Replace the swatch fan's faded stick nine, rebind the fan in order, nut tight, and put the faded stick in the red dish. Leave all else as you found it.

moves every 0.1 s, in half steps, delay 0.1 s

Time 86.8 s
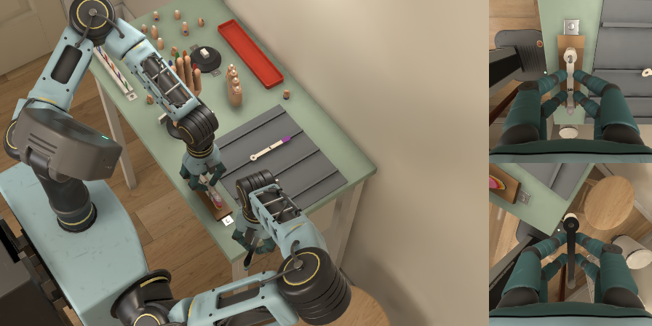C558 R501837411500600500593500464006t518490631i519512631m481512631r481489631e520745347 L471846456501600500582499557006t519511631i519488631m481488631r481511631e416756497

L513454502
L539468509
L563490515
L575518518e553516482
L572540518
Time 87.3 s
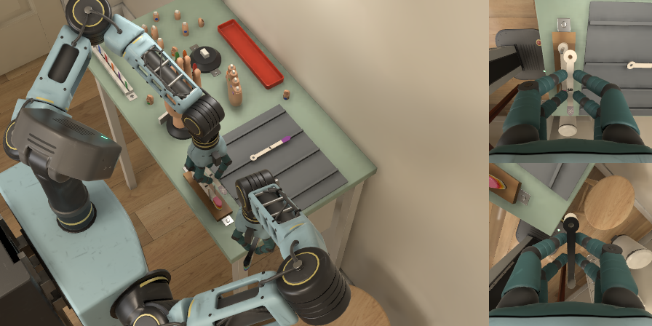C558 R501837411500600500593500464006t518490631i519512631m481512631r481489631e520745347 L477840458500600500582500557006t519511631i519488631m481488631r481511631e419756496

L560554512
L547560510
L536556509t500498500i500506498m500505498r500497499
L526546507
hold
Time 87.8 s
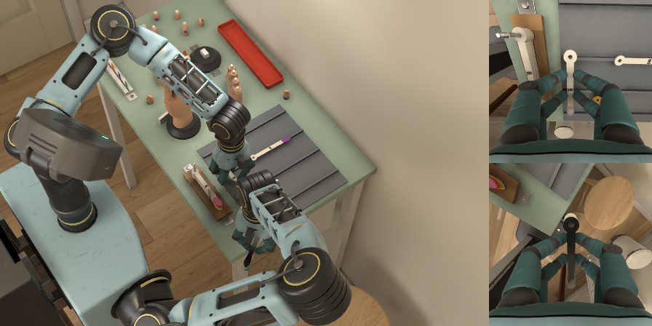C558 R501837411500600500593500464006t518490631i519512631m481512631r481489631e520745347 L488851461500600500582500557006t519511631i519488631m481489631r481511631e428763493

L506512500
hold
hold
hold
L497500500500502500500
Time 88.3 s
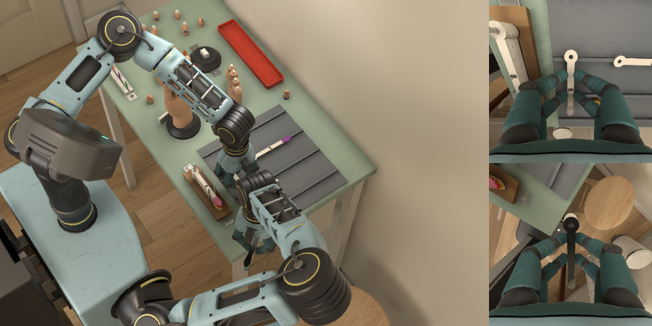C558 R501837411500600500593500464006t518490631i519512631m481512631r481489631e520745347 L490853461500600500582499557006t519512631i519489631m481489631r481512631e429764493

hold
hold
hold
L499506498
L500512497
L500518497
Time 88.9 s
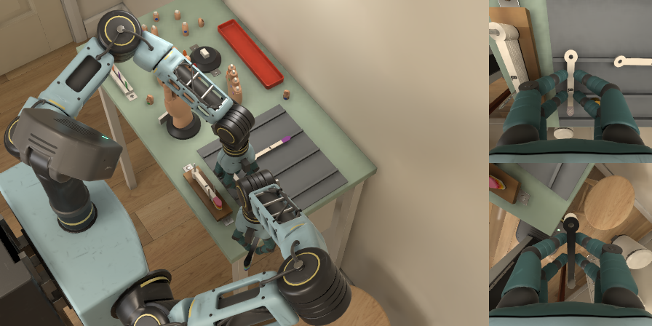C558 R501837411500600500593500464006t518490631i519512631m481512631r481489631e520745347 L490854461500600500583500556006t519512631i519489631m481489631r481512631e429764493

L500518497
L499512498
Li500503498m500503499r500497499
Lt500499500i500501500m500501500r500499500
Lt500501500i500499500m500499500r500501500
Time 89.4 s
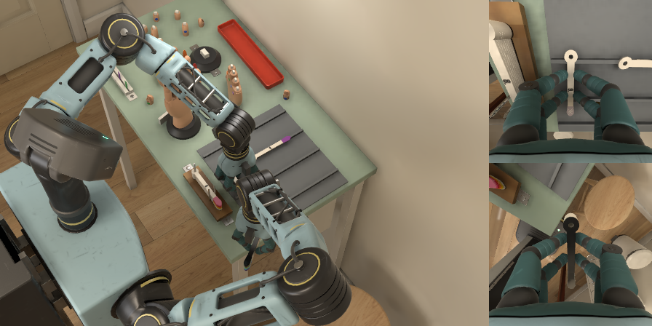C558 R501837411500600500593500464006t518490631i519512631m481512631r481489631e520745347 L490857461500600500583500556006t519512631i519489631m481489631r481512631e430766492

Lt500504500i500497500m500497500r500503500
Lt500506500i500495500m500495500r500505500
Lt500508500i500493500m500492500r500508500
Lt500505500m500494500r500505500
hold
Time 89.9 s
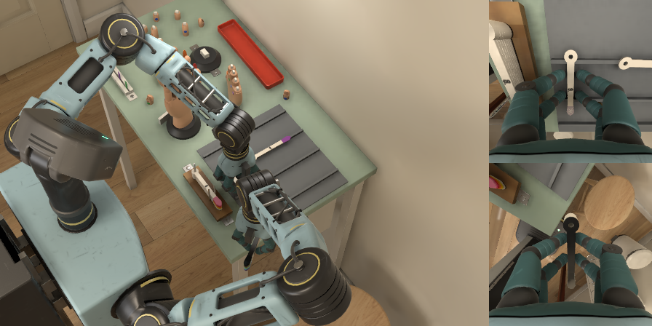C558 R501837411500600500593500464006t518490631i519512631m481512631r481489631e520745347 L490857461500600500583500556020t519519632i519483631m481483631r481518631e430766492

hold
hold
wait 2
L499482498e499488498
L500466500500496500500r500501500e494480500
L506452510500480500500e493474498
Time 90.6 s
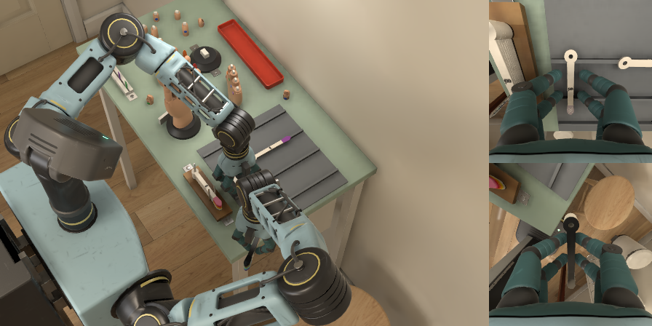C558 R501837411500600500593500464006t518490631i519512631m481512631r481489631e520745347 L490855461500600500583500556023t519520632i519480631m481480631r481519631e430764492

L515450521500458500500
L526460533500436500500
L533472543500418500500
L537484547500410500500e515500490
L538490549500406500500e518500487
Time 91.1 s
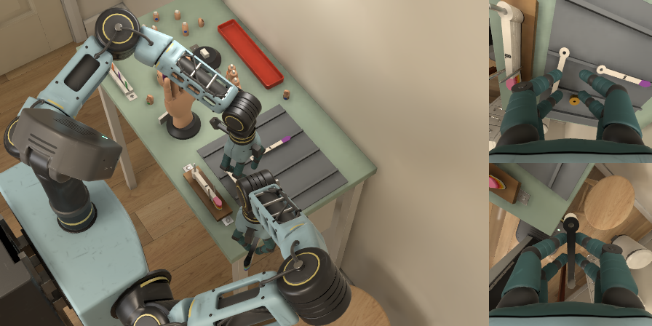C558 R501837411500600500593500464006t518490631i519512631m481512631r481489631e520745347 L494848466500600500558500582023t519520632i519480631m481480631r481520631e429762492

L540494547502406499500e520502486
L537496547502408499500e522508486
L536500546502410499500e522512486
L536502546500412497500e522514486
L536504546500412497500e524516485
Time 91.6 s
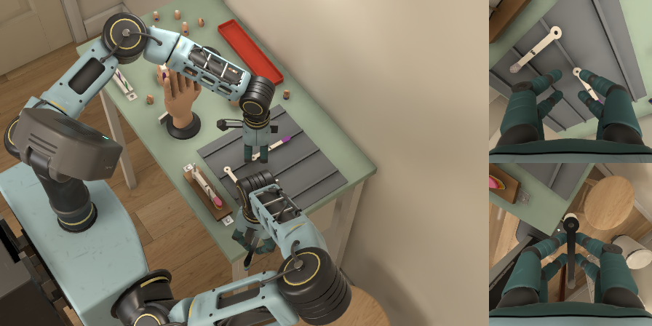C558 R501837411500600500593500464006t518490631i519512631m481512631r481489631e520745347 L503847477500600500490500600023t519520632i519480631m481480631r481520631e433763489

L535504541500416497500
L528504534500430500500
L522502526500448500500e513528494
L511500517500468500500
L504500507
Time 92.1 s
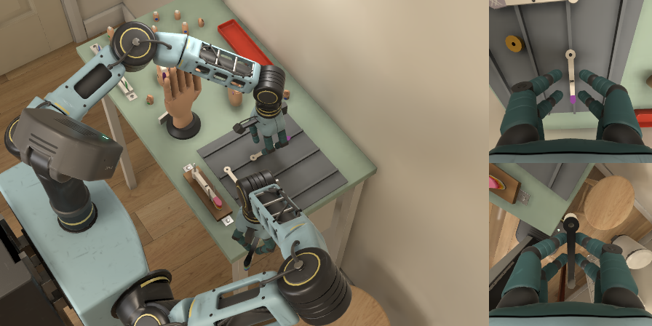C558 R501837411500600500593500464006t518490631i519512631m481512631r481489631e520745347 L509848484500600500446500584023t519520632i519480631m481480631r481520631e437767487

hold
hold
hold
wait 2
L499512498
L499524498
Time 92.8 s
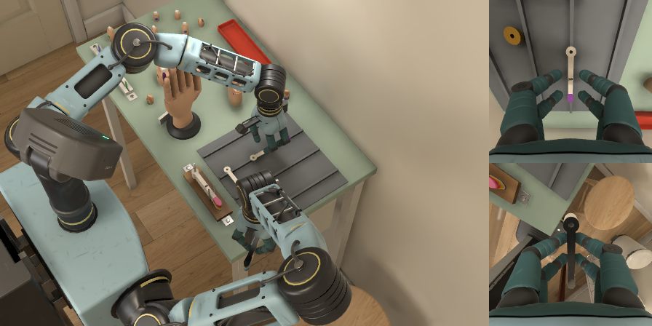C558 R501837411500600500593500464006t518490631i519512631m481512631r481489631e520745347 L509848484500600500444500583023t519520632i519480631m481480631r481520631e437767487

L499538498
L498542501
L497540500
L497532500
hold
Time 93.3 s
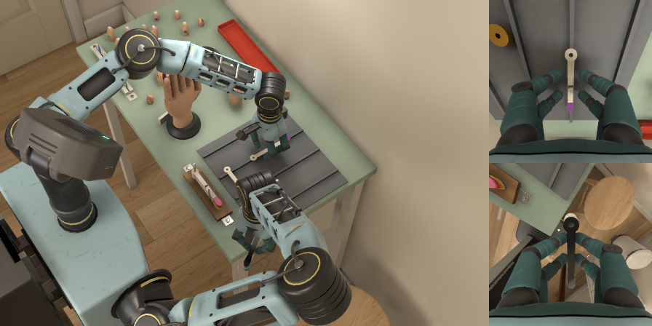C558 R501837411500600500593500464006t518490631i519512631m481512631r481489631e520745347 L509856484500600500445500583023t519520632i519480631m481480631r481520631e438772487

L497508500t500494500i500506500m500505500r500495500
hold
Lt500494500m500505500r500495500
Lt500494500i500506500m500505500r500495500
Lt500494500i500506500m500505500r500495500
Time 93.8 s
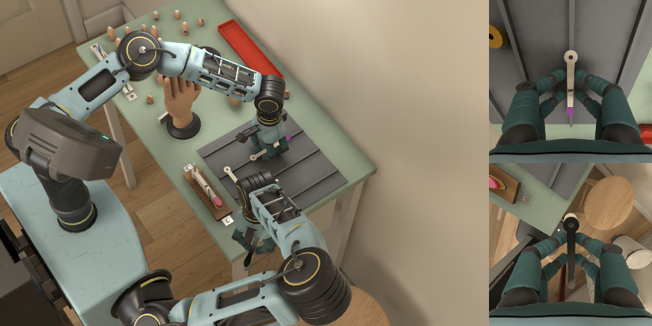C558 R501837411500600500593500464006t518490631i519512631m481512631r481489631e520745347 L509857485500600500445500583010t519513632i519486631m481486631r481515631e438773487

Lt500494500i500506500m500505500r500495500
L499500498t500499499i500501499m500505500r500495500
Lt500496498i500504498m500502499r500498499
Lt500494498i500508497m500505498r500495498
Lt500494498
Lm500505498r500495498
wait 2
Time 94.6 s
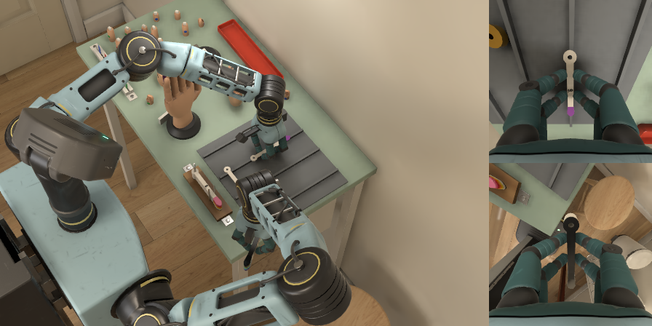C558 R501837411500600500593500464006t518490631i519512631m481512631r481489631e520745347 L509857485500600500445500583006t519510632i519488632m481489631r481511631e438773487

L499488498
L497476497
L493460495502506499500
L484450490502514499500e484464509
L470442480500530500500
L460434471500546500500
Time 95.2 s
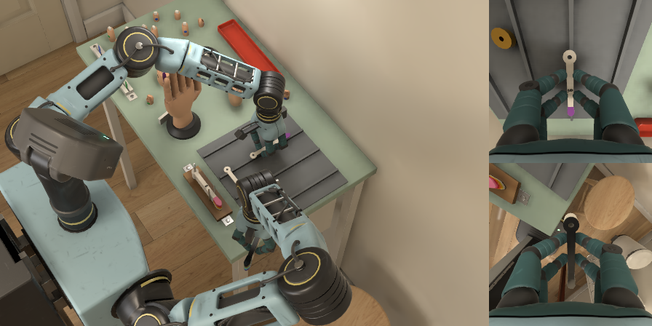C558 R501837411500600500593500464006t518490631i519512631m481512631r481489631e520745347 L508851484501600501448500586006t519510632i519488632m481489631r481511631e435768489

L448434463500558500500
L441438458500566500500
L434454453500574503500e453464522
L432470450500578503500e456472519
L429486447500582503500e460482518
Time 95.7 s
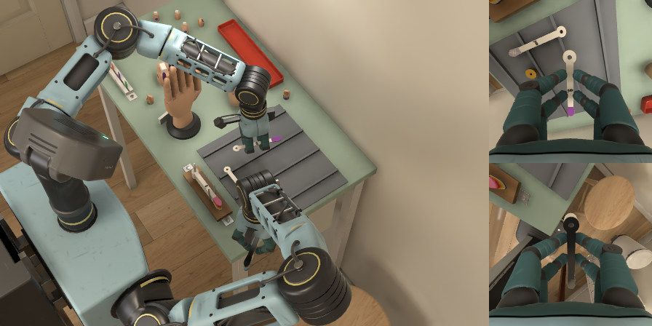C558 R501837411500600500593500464006t518490631i519512631m481512631r481489631e520745347 L498840476501600501488499599006t519510632i519488632m481489631r481511631e426759493

L426496447498582501500e460490518
L426500447498582501500e460492518
L426500447498582501500
L426500447501582502500
L429500447501582502500
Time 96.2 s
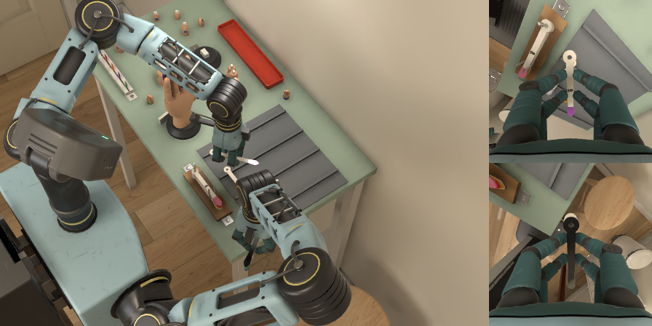C558 R501837411500600500593500464006t518490631i519512631m481512631r481489631e520745347 L483839466501600500543499590006t519510632i519488632m481489631r481511631e417757497

L435500450501576502500
L443502457500566503500e482500507
L457508468498548501500e490500503
L472516479498532501500
L485514489
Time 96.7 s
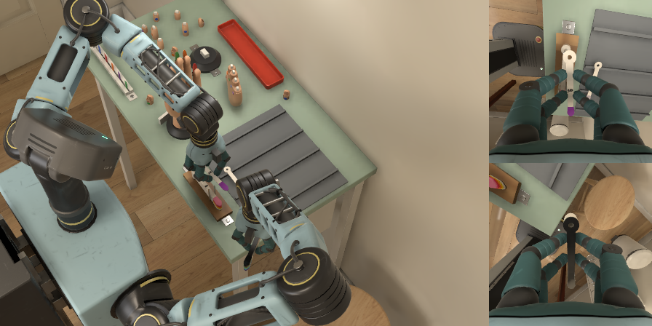C558 R501837411500600500593500464006t518490631i519512631m481512631r481489631e520745347 L472840457501600501579499561006t519510632i519488632m481489631r481511631e413757498

hold
hold
hold
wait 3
L497500500500504500500
L496500498500506500500
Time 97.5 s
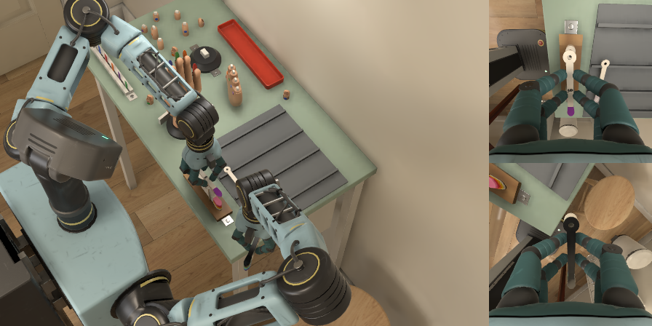C558 R501837411500600500593500464006t518490631i519512631m481512631r481489631e520745347 L471841456500600500582500557006t519510632i519488632m481489631r481511631e414757499

L496504498500506500500
L499508498
L499510498
L500512500
L499512498
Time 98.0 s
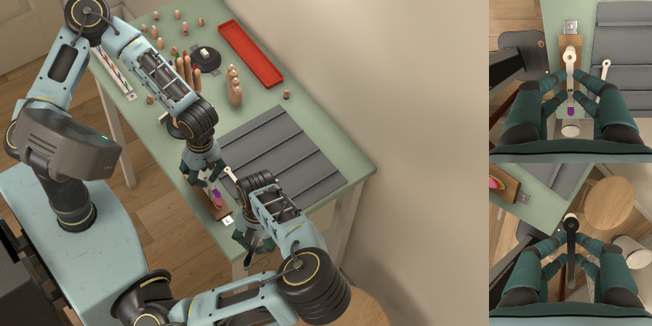C558 R501837411500600500593500464006t518490631i519512631m481512631r481489631e520745347 L471842456500600500584500555006t519510632i519488632m481489631r481511631e414758499

L499514498
L499518498
L499524498
L499528498
L499528498
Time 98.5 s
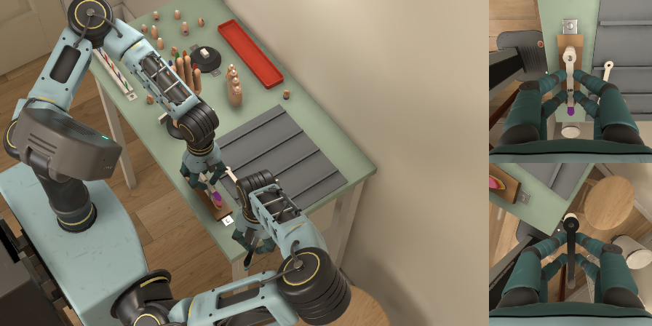C558 R501837411500600500593500464006t518490631i519512631m481512631r481489631e520745347 L471846456500600500584500555005t519510631i519488632m481489631r481511631e415760499

L499526498t500497499m500506498r500495498
L497520500t500498499i500503498m500505498
hold
Li500503499
hold
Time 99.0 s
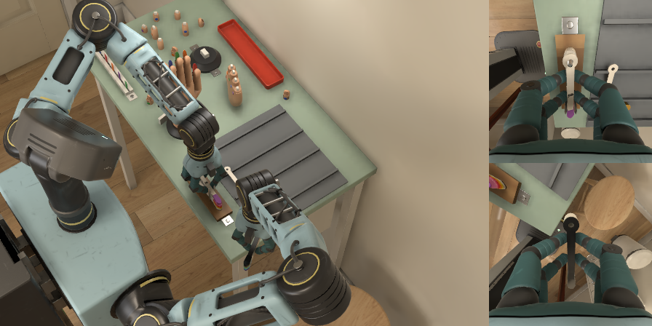C558 R501837411500600500593500464006t518490631i519512631m481512631r481489631e520745347 L471850456500600500584500555000t519507630i519492630m481492630r481509630e416762499

hold
hold
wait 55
L499504498
hold
L499502498t500501500i500499500m500498500r500501500
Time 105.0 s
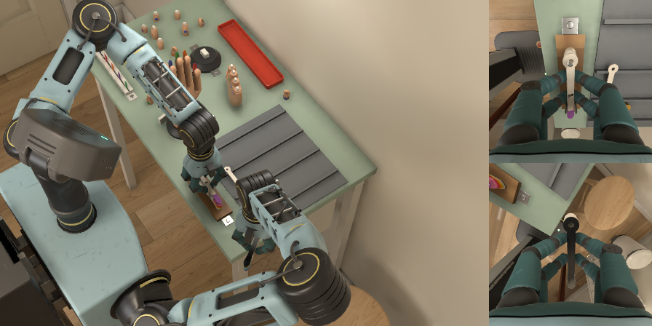C558 R501837411500600500593500464006t518490631i519512631m481512631r481489631e520745347 L471850456500600500584500555000t519507630i519493630m481492630r481509630e416762499

Lt500508501i500493501m500493501r500506501
Lt500512501i500488501m500489501r500510501
Lt500512501i500488501m500490501r500509501
Lt500507500
Lt500502500
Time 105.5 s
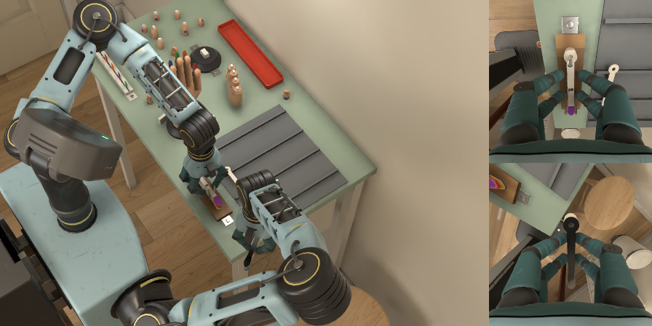C558 R501837411500600500593500464006t518490631i519512631m481512631r481489631e520745347 L471850456500600500584500555022t519520631i519481631m481482631r481518631e416762499

Li500499500
hold
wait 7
R494500505500494500500 L497484500
R489500515500490500500 L497466500e490480498
R479500528500482500500 L494444502
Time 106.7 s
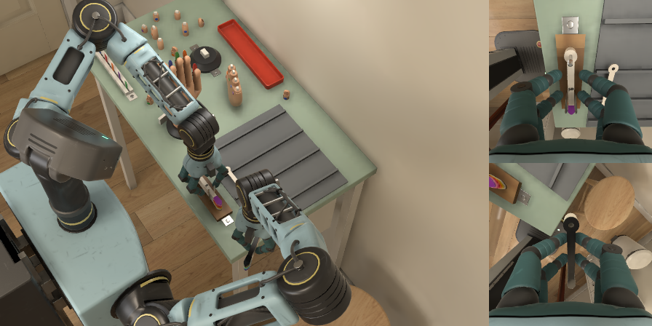C558 R500837412500600500594500466006t518490631i519512631m481512631r481489631e520745348 L471848456500600500584500555023t519520631i519480631m481480631r481519631e416761499

R470498539500476500500 L485432510500496500500
R465500548500470500500 L460440531500484500500
R460500555502466499500 L433456557500472500500
R458500559502464499500 L410472576500464500500
R457500560501462502500e484510565 L401480584500460500500
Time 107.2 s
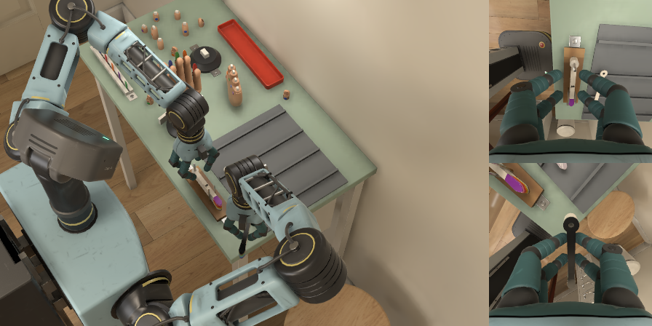C558 R495837420500600500598500483006t518490631i519512631m481512631r481489631e519746357 L464838462501600500578499562023t519520631i519480631m481480631r481519631e406757501

R455500559501462502500 L396484585501458502500e341550513
R455500559501462502500 L396484585501458502500e344570498
R458500559503462500500 L396486585500456503500e342586484
R458500559500462500500 L396484585500456503500
R458500559500462500500 L399486582500458503500
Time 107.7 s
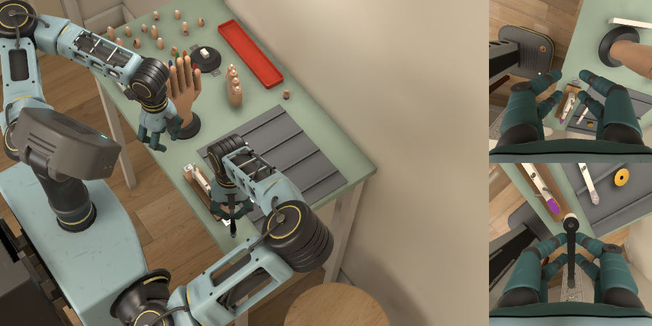C558 R486837433500600500600500509006t518490631i519512631m481512631r481489631e516748370 L444835480502600499557499582023t519520631i519480631m481480631r481519631e374768503

R457500557500462500500 L407486576503462503500
R460500558503464500500 L425490560503470503500
R460500558503464500500 L444492545503478503500
R460500558503464500500 L467496526501486502500
R460500558501462502500
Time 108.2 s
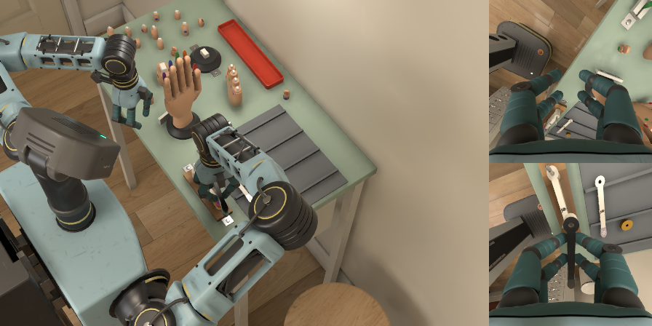C558 R477838446500600500593500537006t518490631i519512631m481512631r481489631e510754384 L427832493501600500537500593023t519520631i519480631m481480631r481519631e351782493

R461502553501464502500
R466504547501468502500
R475510532502478499500e473518533 L500498497501500502500
R484514519502486499500e480510522
R492514506
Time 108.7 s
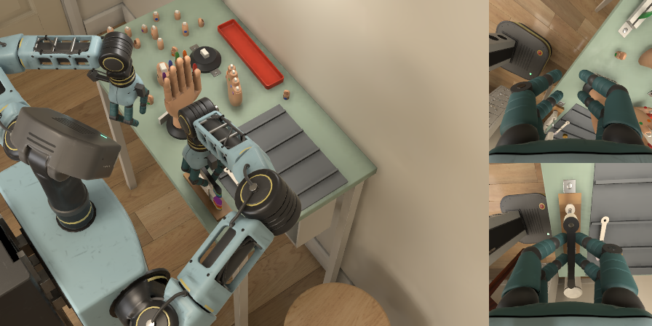C558 R471839455500600499584500554006t518490631i519512631m481512631r481489631e505758391 L427832494501600500536500593023t519520631i519480631m481480631r481519631e350783492

hold
R499502498
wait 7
L500498497
hold
hold
R500500497
hold
R502504499
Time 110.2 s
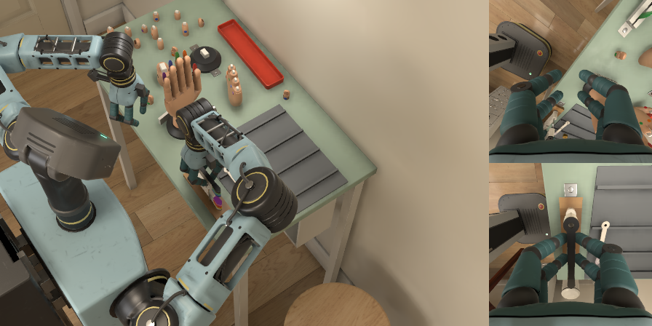C558 R471840456500600500583500556006t518490631i519512631m481512631r481489631e503759392 L427832494501600500536500593023t519520631i519480631m481480631r481519631e350782493

R500506497
R500508497
R499510498
R499510498
R499512498
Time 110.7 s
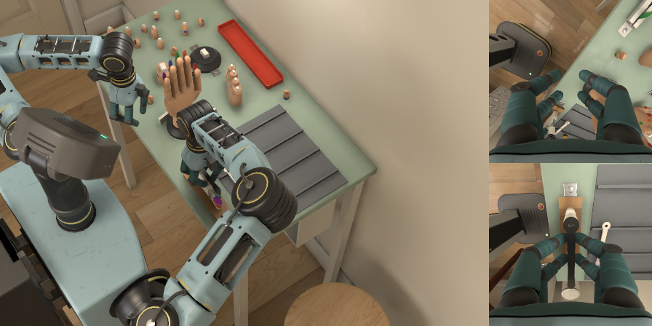C558 R471842456500600500583500556006t518490631i519512631m481512631r481489631e503760393 L427832494501600500536500593023t519520631i519480631m481480631r481519631e350782493

R500514497
R500518497
R500520497
R500520497
R500520497
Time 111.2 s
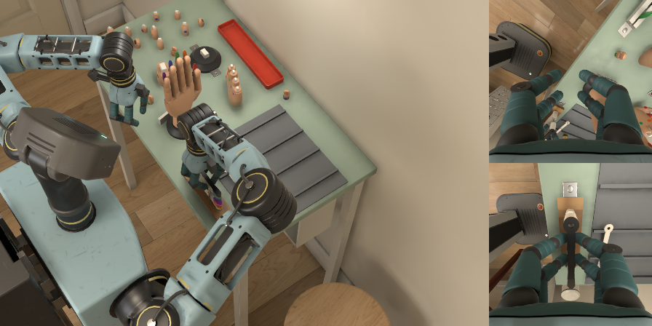C558 R471846456500600500583500556006t518490631i519512631m481512631r481489631e503762393 L427832494501600500536500593023t519520631i519480631m481480631r481519631e350782493

R499520496
R499518496
R499514498
R499508498
hold
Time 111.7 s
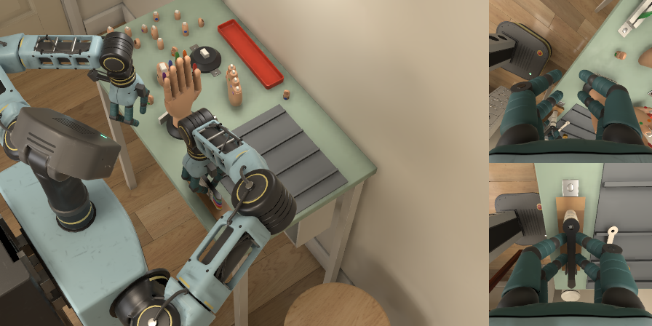C558 R471849456500600500583500556006t518490631i519512631m481512631r481489631e503764394 L427832494501600500536500593023t519520631i519480631m481480631r481519631e350782493

hold
hold
R500500497
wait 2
Rt500502499i500497499m500497499r500502499
Rt500500501i500501500m500501500r500500501
Rt500498500i500502500m500502500r500498500
Rt500496500i500504500m500504500r500496500
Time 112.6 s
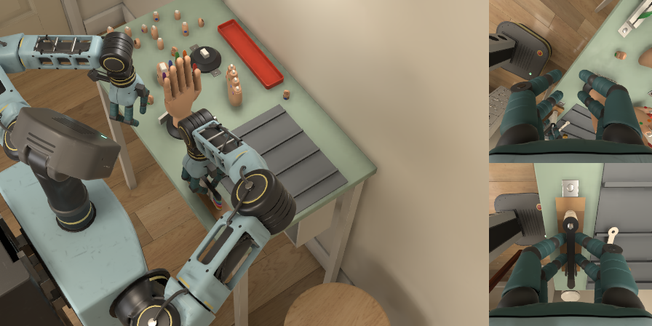C558 R471850456500600500583500556008t518489632i519513632m481513631r481488632e503764394 L427832494501600500536500593023t519520631i519480631m481480631r481519631e350782493

Rt500490499i500509500m500509500r500491499
Rt500492500i500506500m500506500
Rr500495500
Rt500499500r500498500
R500490497
R500476497
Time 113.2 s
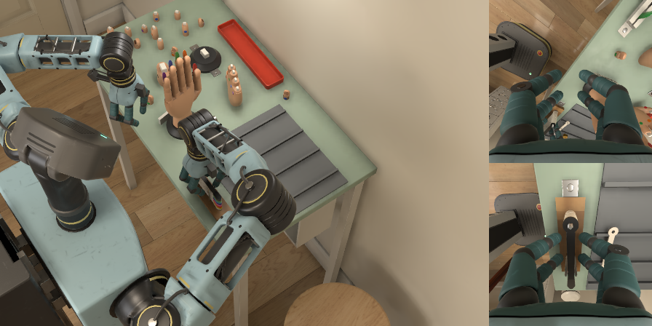C558 R471850456500600500583500556024t518480632i519520632m481520631r481480631e503764394 L427832494501600500536500593023t519520631i519480631m481480631r481519631e350782493

R503456497t500492500i500508500m500508500r500492500
R509440498e502470487
R532444494499500498500e509472482
R564464493496500498500e519484476
R594486491495500497500e528500474
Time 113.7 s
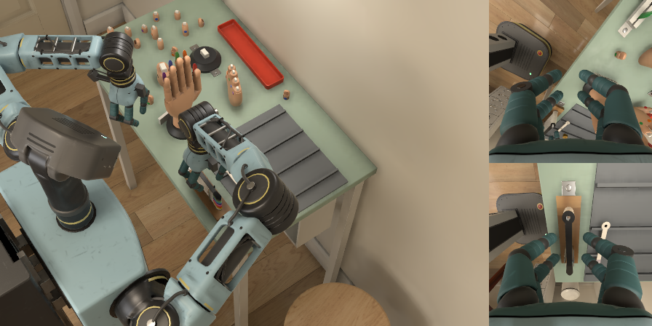C558 R473841456501600500583500556038t518472632i519527632m481527631r481473631e505759391 L427832494501600500536500593023t519520631i519480631m481480631r481519631e350783493

R614502490495500497500e532510473
R617512490493500495500
R612522490493500495500
R602530490493500495500
R594538491
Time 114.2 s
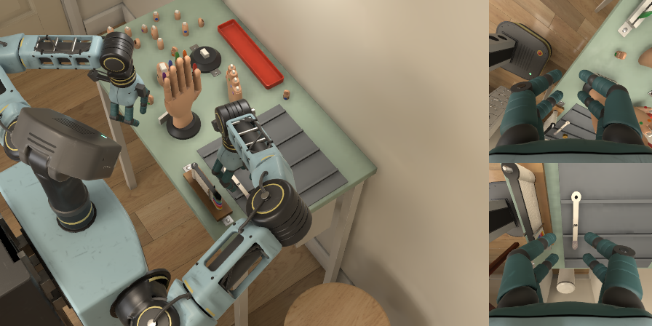C558 R493842455502600496583500556039t518472632i519528632m481528631r481472631e510761387 L427832494501600500536500593023t519520631i519480631m481480631r481519631e350783492

R582538491496500495500
R567532493
R545522494
R525512495
L499498496
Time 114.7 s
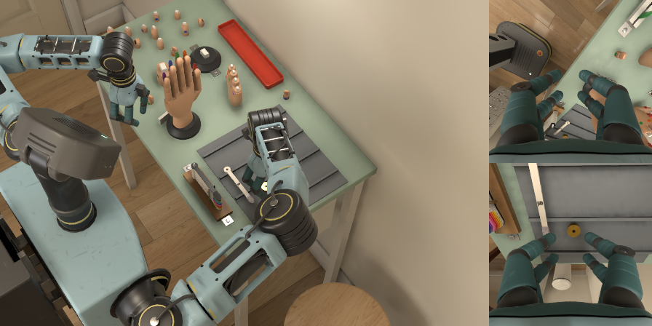C558 R509849454504600493583500556040t518472632i519528632m481528631r481472631e513767385 L427832494501600500536500593023t519520631i519480631m481480631r481519631e350783492

hold
hold
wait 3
R497504497m500501500r500499500
R497508497
R497514497
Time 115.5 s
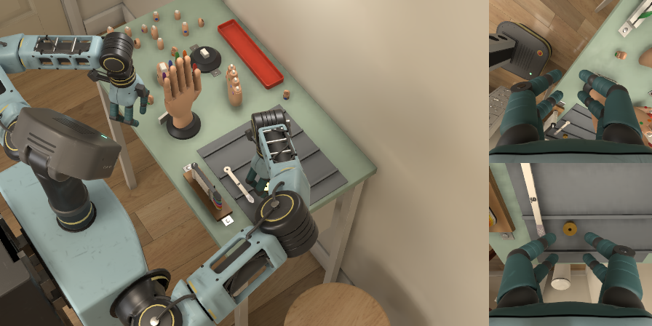C558 R510849453505600493583500556040t518472632i519528632m481528631r481472631e513768385 L427832494501600500536500593023t519520631i519480631m481480631r481519631e350783492

R497516497
R497520497
R499522496e495508510
R500526497
R500526497
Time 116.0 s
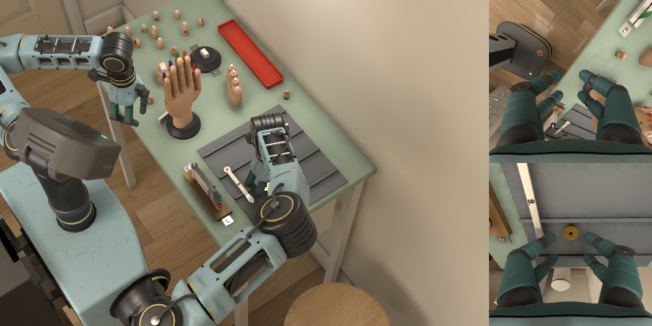C558 R510853453505600493583500556040t518472632i519528632m481528631r481472631e513770386 L427832494501600500536500593023t519520631i519480631m481480631r481519631e350783492

R499518498500500500500
R500510497
hold
hold
hold
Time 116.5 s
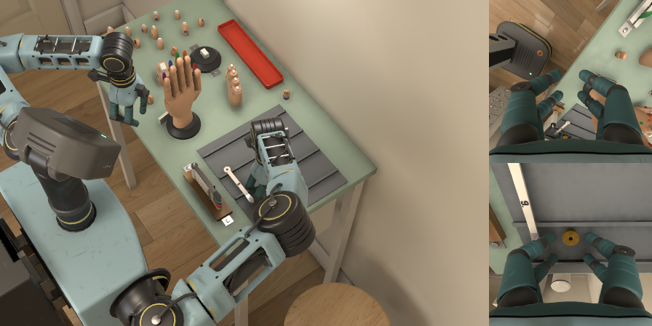C558 R510857453505600493583500556040t518472632i519528632m481528631r481472631e512771387 L427832494501600500536500593023t519520631i519480631m481480631r481519631e350782492

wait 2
Rt500506500i500494500m500494500r500506500
hold
Rt500506500i500493500r500506500
Rt500506500i500493500m500494500r500506500
Rt500506500i500493500m500494500r500506500
Rt500506500i500493500m500494500r500506500
